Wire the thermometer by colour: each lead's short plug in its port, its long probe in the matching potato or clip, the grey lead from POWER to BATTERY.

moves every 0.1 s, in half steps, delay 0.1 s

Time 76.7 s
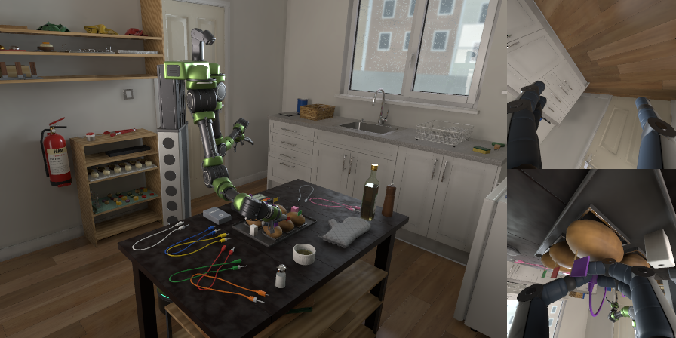C518 R525678593518571568403522503000t500492628i512499626m488512630e456638631 L485668885531576558411544490126t500575645i512426647m488426647e443647784

Ri500493495
Rt500518485
hold
hold
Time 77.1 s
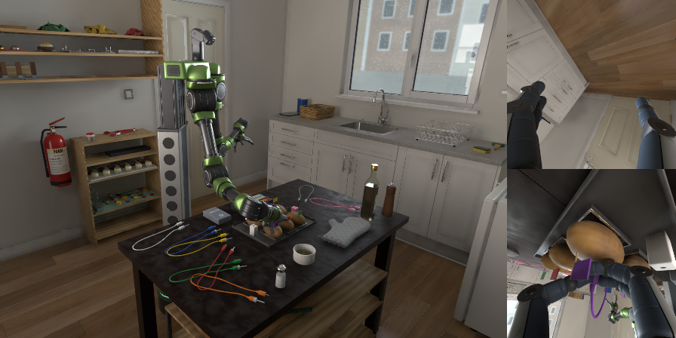C518 R525679594518571568403522503000t500493626i512498625m488513630e456638631 L485668885531576558411544490126t500575645i512426647m488426647e443647784

R498506500
R500500502500500500500t500513490i500496497m500484492
R500498502t500505497i500498499m500494498
Rt500499500i500501500m500501500
Rt500498500i500502500m500502500
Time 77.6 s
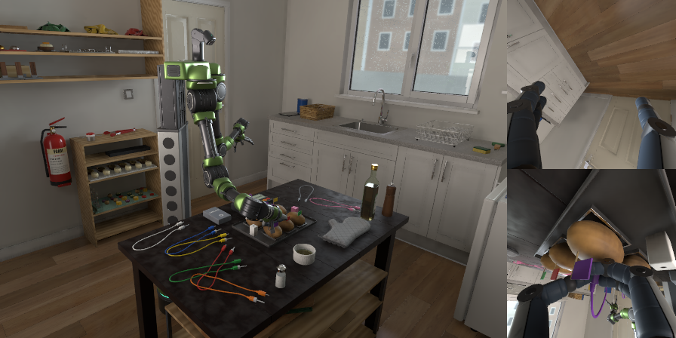C518 R525679594518571568403522503000t500493626i512498625m488513631e456638631 L485668884531576558411544490126t500575645i512426647m488426647e443647784

Rt500497500i500503500m500503500
Rt500496500i500504500m500504500
Rt500490502i500515503m500507500
Rt500490502i500515504m500504500
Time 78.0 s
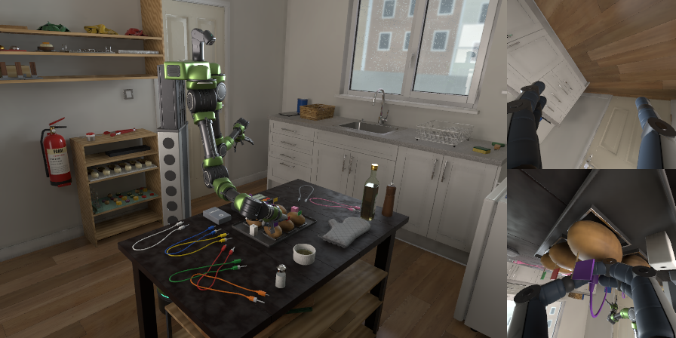C518 R525679594518571568403522503001t500490626i512501625m488516631e456638632 L485668884531576558411544490126t500575645i512426647m488426647e443647784

Rt500493502i500513504m500501500
Rm500498500
R498498500t500495501i500508502m500502500
R495488493t500493501i500512502m500506500
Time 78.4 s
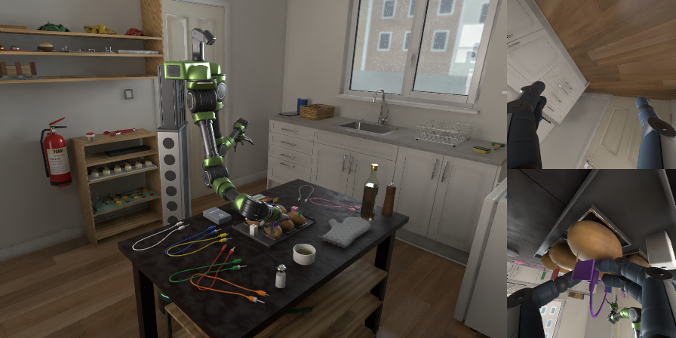C518 R525679594518571568403522503019t500481629i512515629m488520631e456638631 L485668884531576558411544490126t500575645i512426647m488426647e443647784

R491478484i500513501m500506500
R487462473i500507500
R483448464i500501500
R478426450
